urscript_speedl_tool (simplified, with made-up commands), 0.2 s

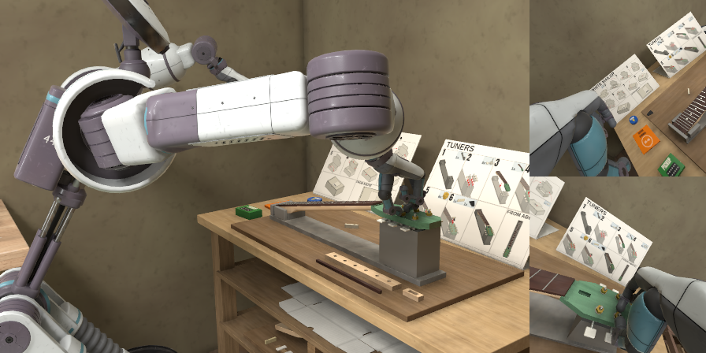R 319 397 1255, 7 100 2, 94 -7 34, 1, tips 21 42 134, 27 72 136, 9 55 79. L -82 215 1881, 1 100 0, -94 0 -35, 42, tips 22 -16 147, 21 -101 148, 9 -55 93. Base. Camera 566, -1 23 97, 100 4 0

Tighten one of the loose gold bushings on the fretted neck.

right: speedl(in_tool([0.000, 0.002, 0.000, 0.00, -0.01, 0.03]), a=5)
right: rq_move(241)
right: set_thumb([0.002, -0.014, 0.000])
right: set_index([-0.006, 0.032, 0.001])
right: set_middle([0.000, -0.003, 0.014])
left: speedl(in_tool([0.000, 0.000, 0.000, 0.00, 0.00, 0.00]), a=5)
left: rq_move(166)
left: set_thumb([0.000, 0.000, 0.000])
left: set_index([0.000, 0.000, 0.000])
left: set_middle([0.000, 0.000, 0.000])
set_base([0.000, 0.000, 0.00])
